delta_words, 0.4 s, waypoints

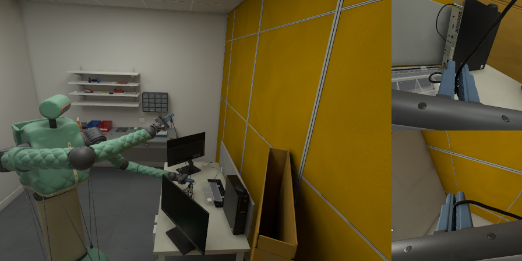R -152 407 1491, 67 -50 55, 62 78 -3, 3. L 18 1063 1668, 88 -10 -46, -47 1 -88, 8. Camera 1236, 1 33 94, 100 -4 0

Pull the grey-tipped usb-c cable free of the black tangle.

R away 1 tipaway 0 close 3 L right 0 open 1
